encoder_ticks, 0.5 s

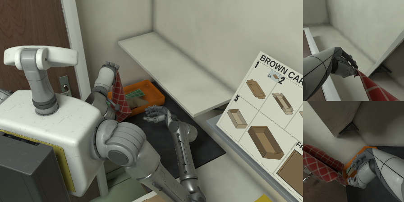R joints 2 36 -11 121 88 -43 37, 521 -137 152, -14 97 -21, 99 14 0, 33, tips 15 26 134, 25 75 135, 7 75 135, -11 76 131. L joints 29 6 -59 125 -69 -85 39, 518 15 371, 90 24 -36, -40 12 -91, 0, tips 18 -49 135, 26 -63 135, 6 -55 137, -11 -58 131. Torso joints 737. Base. Camera -462 -523 1108, 72 27 -64, 34 -94 -1
2073,2456,1921,3427,3046,1554,2463,33,15,26,134,25,75,135,7,75,135,-11,76,131,2383,2111,1380,3472,1263,1081,2495,0,18,-49,135,26,-63,135,6,-55,137,-11,-58,131,737,0,0,2048

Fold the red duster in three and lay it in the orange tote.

2076,2457,1921,3423,3056,1549,2457,34,15,24,134,25,76,135,7,77,135,-11,77,131,2382,2112,1378,3475,1265,1084,2496,0,19,-56,132,25,-58,133,6,-49,134,-11,-59,132,737,0,0,2048
